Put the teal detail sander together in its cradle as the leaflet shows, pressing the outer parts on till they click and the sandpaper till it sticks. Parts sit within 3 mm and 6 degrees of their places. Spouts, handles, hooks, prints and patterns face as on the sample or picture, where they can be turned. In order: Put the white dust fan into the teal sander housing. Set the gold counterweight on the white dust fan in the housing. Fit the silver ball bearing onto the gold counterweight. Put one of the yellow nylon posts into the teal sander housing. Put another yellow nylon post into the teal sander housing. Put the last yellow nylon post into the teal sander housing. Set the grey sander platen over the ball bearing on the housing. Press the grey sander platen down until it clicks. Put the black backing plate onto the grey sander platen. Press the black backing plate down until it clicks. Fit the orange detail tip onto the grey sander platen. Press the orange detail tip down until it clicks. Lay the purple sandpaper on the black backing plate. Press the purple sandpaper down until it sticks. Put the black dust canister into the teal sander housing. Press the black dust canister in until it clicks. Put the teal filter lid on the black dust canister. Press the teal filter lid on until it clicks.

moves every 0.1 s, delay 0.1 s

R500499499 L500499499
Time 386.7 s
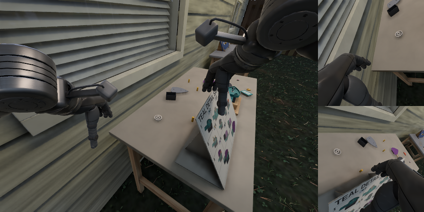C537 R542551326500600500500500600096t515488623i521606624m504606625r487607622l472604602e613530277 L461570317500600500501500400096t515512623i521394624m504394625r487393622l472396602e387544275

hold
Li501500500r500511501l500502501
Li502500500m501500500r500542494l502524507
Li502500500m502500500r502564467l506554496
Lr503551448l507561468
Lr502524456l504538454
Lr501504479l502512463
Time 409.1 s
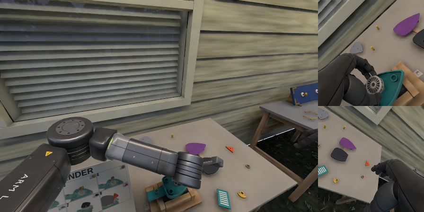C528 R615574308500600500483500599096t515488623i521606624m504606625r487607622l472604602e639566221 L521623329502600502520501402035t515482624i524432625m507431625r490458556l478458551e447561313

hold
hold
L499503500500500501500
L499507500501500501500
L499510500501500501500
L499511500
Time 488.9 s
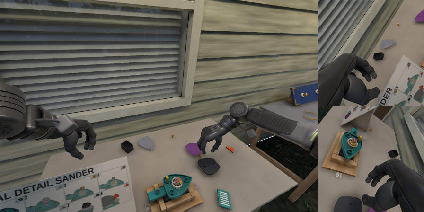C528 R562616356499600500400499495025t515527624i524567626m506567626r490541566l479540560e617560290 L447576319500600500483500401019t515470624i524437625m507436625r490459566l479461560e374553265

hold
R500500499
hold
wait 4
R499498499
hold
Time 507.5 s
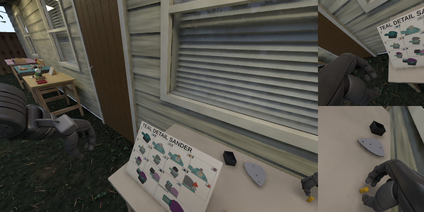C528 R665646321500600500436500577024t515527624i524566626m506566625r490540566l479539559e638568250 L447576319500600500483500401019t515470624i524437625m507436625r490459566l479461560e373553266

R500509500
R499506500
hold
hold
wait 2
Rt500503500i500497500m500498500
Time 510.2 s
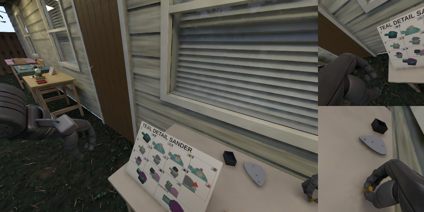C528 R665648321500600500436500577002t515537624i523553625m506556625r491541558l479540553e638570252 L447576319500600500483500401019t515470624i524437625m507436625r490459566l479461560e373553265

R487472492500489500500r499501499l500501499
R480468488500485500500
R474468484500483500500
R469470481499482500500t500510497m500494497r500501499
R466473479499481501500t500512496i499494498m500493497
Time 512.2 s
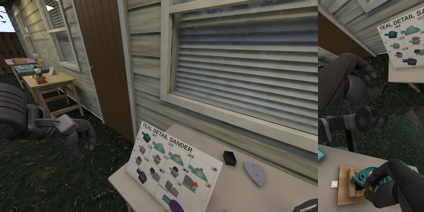C528 R598620279500600501407501463002t515538624i524552625m506556625r490543556l478542551e640565219 L447576319500600500483500401019t515470624i524437625m507436625r490459566l479461560e373553266

R477512488499489501500
R488511494499494500500
R496505498
R499500500
hold
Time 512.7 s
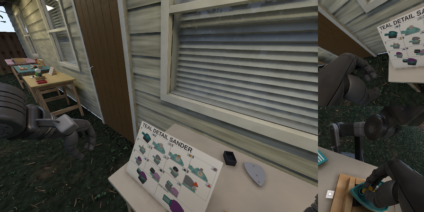C528 R589624274500600500413500450002t515538624i524552625m506556625r490543556l478542551e640564221 L447576319500600500483500401019t515470624i524437625m507436625r490459566l479461560e373553266

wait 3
R500500501
R501501501
Ri498495498m499492496
hold
R499499501
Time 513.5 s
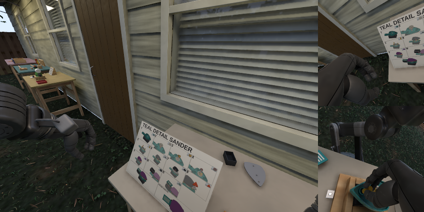C528 R590624274500600500413500450002t515538624i524552625m506556625r490543556l478542551e640564221 L447576319500600500483500401019t515470624i524437625m507436625r490459566l479461560e373553266

hold
hold
R500503500501500501500
R499507499
R499509499500500501500
R500509500
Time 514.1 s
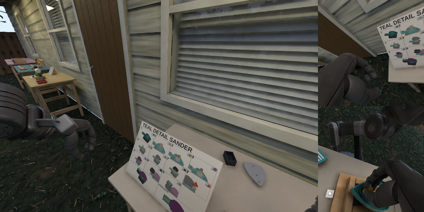C528 R590626274499600501413500450002t515538624i524553625m505556625r490543556l478542551e640564221 L447576319500600500483500401019t515470624i524437625m507436625r490459566l479461560e373553266

R500509501
R501510501
R501509501
hold
hold
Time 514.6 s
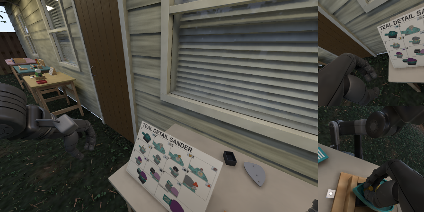C528 R590629274498600501413499450001t515538624i523552625m505555624r490543556l478542551e640564222 L448576319500600500483500401019t515470624i524437625m507436625r490459566l479461560e374553266

R500503501t500507498i499497499m500496499
R500500501t500501500i500500501m500499500
Rt500499500i500501500m500501500
Rt500498500i500501500m500502500
R499501501i500502499m500502499
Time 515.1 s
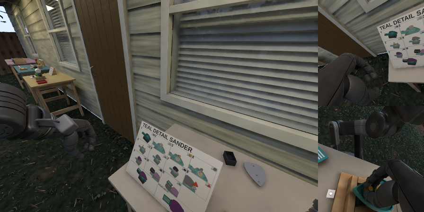C528 R590629273498600501413499450004t515536624i524554625m505557624r490543556l478542551e640564221 L447576319500600500483500401019t515470624i524437625m507436625r490459566l479461560e373553266

R499499501t500498500i500503500m500503500
R499491501t500491500i500512500m500509501r500499504l500499502e501504497
R500483501i500513500l500498505
R500478501t500494500i500509500m501506501r500498507l500499504
R500479500
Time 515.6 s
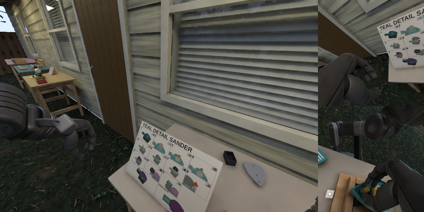C528 R590624273499600501413499450023t515528624i524566625m505566625r490542559l478540555e640565221 L447576319500600500483500401019t515470624i524437625m507436625r490459566l479461560e373553266

R499486500r500500503l500500502
Rr500500502
Rr500500502
Rl501500502
Rr500500502
R500498502500502500500t500494500i500506500m500507500
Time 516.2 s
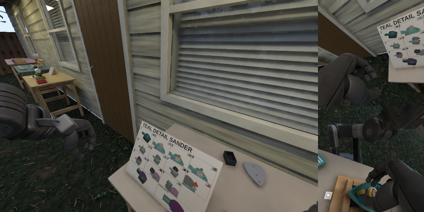C528 R589620273498600501413499450025t515527624i524567625m506566625r490541565l478540558e640565220 L447576319500600500483500401019t515470624i524437625m507436625r490459566l479461560e373553266

R500495505500506500500t500488500i500511500m500512500l500499501
R501492509500512500500t500484500i500516500m500516500
R502490511500516500500t500482500i500517500m500517500
R503490513500519500500t500482500i500518500m500518500
R503491514500520500500t500482500i500516500m500518500
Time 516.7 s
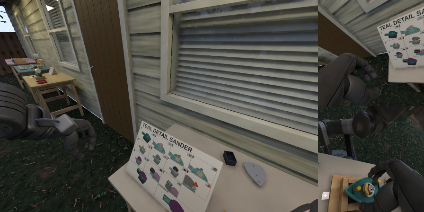C528 R590617277499600501406499467063t515508624i524586625m506586626r490541566l478539559e640565218 L447576319500600500483500401019t515470624i524437625m507436625r490459566l479461560e373553266

R504492516500520500500t500484499i500515499m500517500
R505493517500520500500t500489499i500510499
R506494517500520500500
R506495516500520500500
R506496517500519500500e500505495
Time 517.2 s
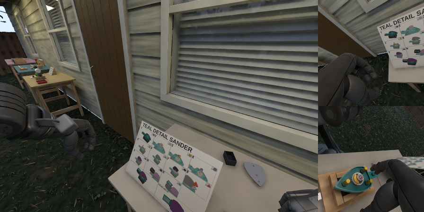C528 R593613285499600501400499503096t515489623i524605624m507606626r490541566l478539559e639565215 L447576319500600500483500401019t515470624i524437625m507436625r490459566l479461560e373553266

R506496517500519500500e499504496
R506497518500520500500
R507498517500520500500
R507498517500520500500
R507498517500520500500
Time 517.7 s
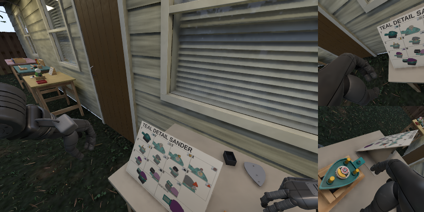C528 R597612294499600501407499537096t515488623i524605624m507606626r490541566l478539559e639565213 L447576319500600500483500401019t515470624i524437625m507436625r490459566l479461560e373553266

R506498517501520500500
R506499517501520499500
R507500517500520499500
R507500517500520500500
R507500517500519500500
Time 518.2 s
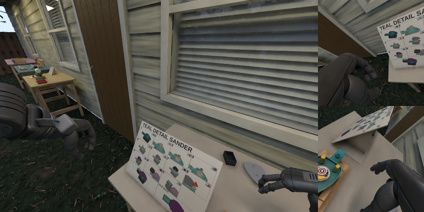C528 R601612302500600501427499568096t515488623i524605624m507606626r490541566l478539559e638564213 L447576319500600500483500401019t515470624i524437625m507436625r490459566l479461560e373553266

R507500517500519500500
R507501517500520500500e501500506
R507501517500520500500e502502504
R507501517500520500500
R507502517500520500500
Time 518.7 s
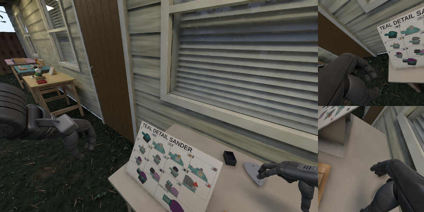C528 R605613311500600501455499589096t515489623i524605624m507606626r490541566l478539559e639564215 L447576319500600500483500401019t515470624i524437625m507436625r490459566l479461560e373553266

R507503516500520500500
R507502517501520499500
R508502517500520499500
R507503516500521500500
R507504516500521500500
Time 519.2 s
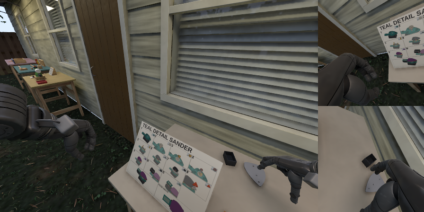C528 R609614319500600501489499599096t515489623i524605624m507606626r490541566l478539559e640563221 L447576319500600500483500401019t515470624i524437625m507436625r490459566l479461560e373553266

R507504516500520500500
R508505516500520500500
R508505516500520500500
R507505515500520500500
R507505516500520499500
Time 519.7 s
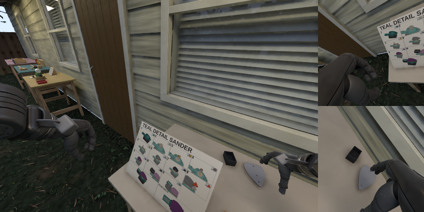C528 R613617327500600501525499597096t515489623i524605624m507606626r490541566l478539559e641564230 L447576319500600500483500401019t515470624i524437625m507436625r490459566l479461560e373553266

R507506516500520499500
R507506515500520500500
R508506515500520500500
R508507515500520500500
R507508514500520499500
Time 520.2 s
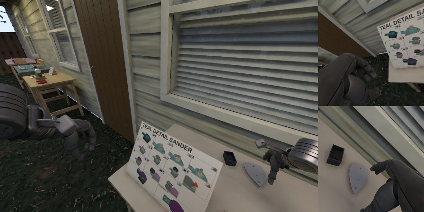C528 R617620335501600501557499582096t515489623i524605624m507606626r490541566l478539559e640565243 L447576319500600500483500401019t515470624i524437625m507436625r490459566l479461560e373553266

R506508513500520499500
R507508513500520500500
R507508514500520500500e493500526
R507509513500520500500
R507508513501520499500
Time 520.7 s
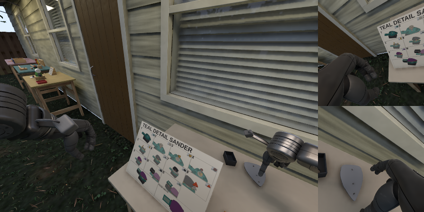C528 R621625342501600500583499556096t515489623i524605624m507606626r490541566l478539559e637566256 L447576319500600500483500401019t515470624i524437625m507436625r490459566l479461560e373553266

R507510512500520499500
R506511512500519500500
R506511511500519500500
R507511511500520500500
R506512510500520500500
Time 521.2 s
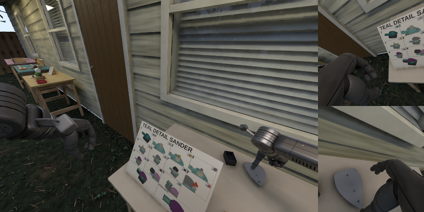C528 R625631348501600500597499524096t515489623i524605624m507606626r490541566l478539559e632568269 L447576319500600500483500401019t515470624i524437625m507436625r490459566l479461560e373553265

R506513510500520499500
R506513509500520499500
R506513508500520500500
R506514508500520500500
R506515508501519500500
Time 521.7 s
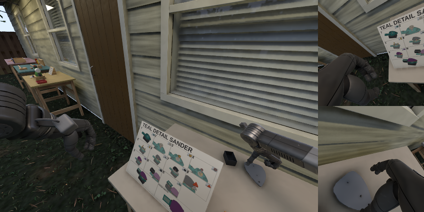C528 R629638353501600499599499487096t515489623i524605624m507606626r490541566l478539559e624573281 L447576319500600500483500401019t515470624i524437625m507436625r490459566l479461560e374553265

R505516506500517499500
R503514504500512499500e485506514
R501509502500507500500
R501503500501503500500
hold
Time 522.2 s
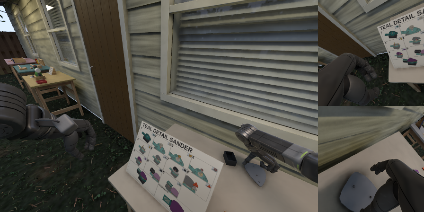C528 R631645356501600499594498465096t515489623i524605624m507606626r490541566l478539559e616577289 L447576319500600500483500401019t515470624i524437625m507436625r490459566l479461560e374553265

hold
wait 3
R499498498
hold
R500498498
hold
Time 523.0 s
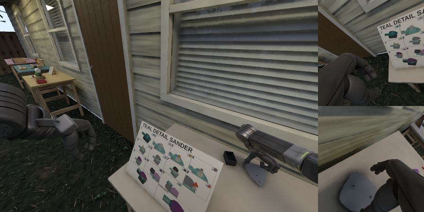C528 R630645355501600500594499465096t515489623i524605624m507606626r490541566l478539559e616577289 L447576319500600500483500401019t515470624i524437625m507436625r490459566l479461560e374553265

hold
hold
R499505499
R499512499500501500500
R499515499
R500512500
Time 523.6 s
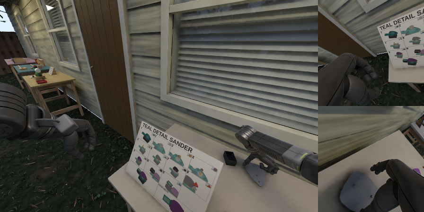C528 R630648355501600500594499465096t515489623i524605624m507606626r490541566l478539559e616578289 L447576319500600500483500401019t515470624i524437625m507436625r490459566l479461560e374553265

R499511500
R499510499
R500506499
hold
hold
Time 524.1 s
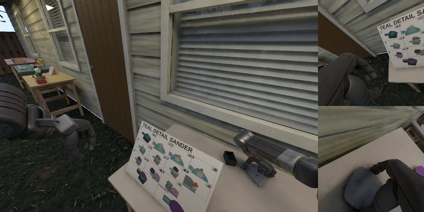C528 R630653355501600499593498464096t515489623i524605624m506606626r490541566l478539559e614581290 L447576319500600500483500401019t515470624i524437625m507436625r490459566l479461560e374553265

hold
Rt500509501i500492501m500496500
hold
Rm500495500
Rt500501500i500501500m500495500
Rt500500501m500495500
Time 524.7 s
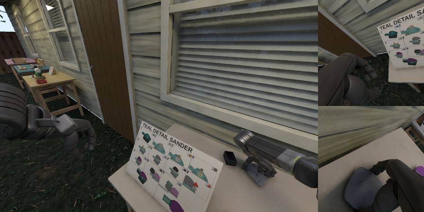C528 R630653355502600499593498464091t515494624i524600625m506602625r490541566l478539559e614581290 L447576319500600500483500401019t515470624i524437625m507436625r490459566l479461560e374553265

Rm500495500
Rm500495500
Rm500495500
Rt501500500m500499500
Rt501511502i499494501m500495500r500500499l501500499
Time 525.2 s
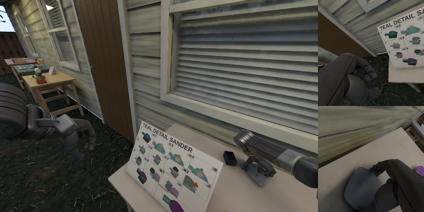C528 R630653355501600500593499464091t515493624i524601625m506597625r490541566l478539559e614581290 L447576319500600500483500401019t515470624i524437625m507436625r490459566l479461560e374553265

Rt501523502i499488502m500490500r500500497l501500497
Rt501532502i499484503m500485500
Ri499485502r500500497l501500497
Rt501530501i499484502m500484500r500500497l501501497
R500500499m500484499
Rr500500497l500500498
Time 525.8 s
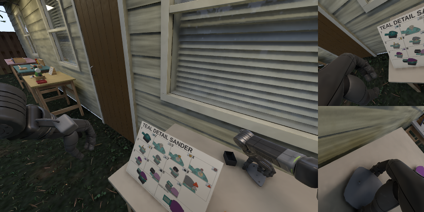C528 R630653355501600500593499464086t515497625i524598626m506596625r490540562l479539555e614581290 L447576319500600500483500401019t515470624i524437625m507436625r490459566l479461560e374553265

Rt500530501m500485499r500500497l500500498
R500499499
R500493499r500501497l500501498
R500487499
R500479500
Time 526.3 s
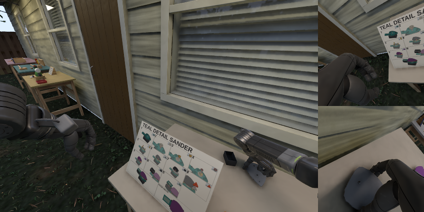C528 R630652355501600500593499464086t514497625i524598626m506596625r491541558l479540552e614581290 L447576319500600500483500401019t515470624i524437625m507436625r490459566l479461560e373553265

R499475499r499501499l500501499
R499474500
R500479499
R500487499r500501499l500501500
hold
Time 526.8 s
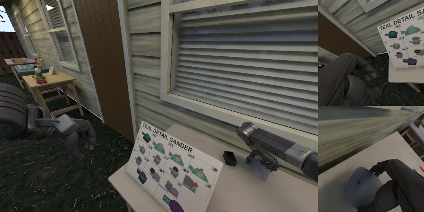C528 R630641355501600500593499464086t514497625i524598626m506596625r490542556l478541551e617576288 L447576319500600500483500401019t515470624i524437625m507436625r490459566l479461560e374553265

hold
hold
B497499500
B488497500
B476493500
B463489499
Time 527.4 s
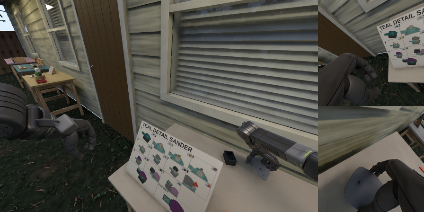C529 R630641355501600499593498464086t514497625i524598626m506596625r490543556l478542551e617576287 L448576318500600500483500401019t515470624i524437625m507436625r490459566l479461560e374553264

B453486499
B444485499
B440483499
B439483499
B440483499
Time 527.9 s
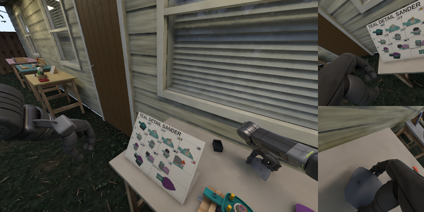C528 R630641355501600500593499464086t514497625i524598626m506596625r490543556l478542551e617576288 L447576318500600500483500401019t515470624i524437625m507436625r490459566l479461560e373553265

B445484499
B453486499
B462489499
B473493499
B486496500
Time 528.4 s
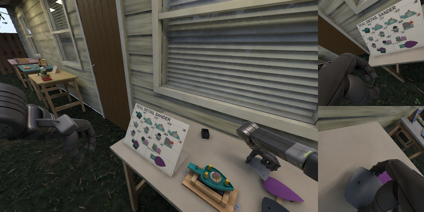C528 R630641356501600500593499464086t514497625i524598626m506596625r490543556l478542551e616576290 L447576319500600501483501401019t515470624i524437625m507436625r490459566l479461560e373553267

hold
hold
hold
hold
hold
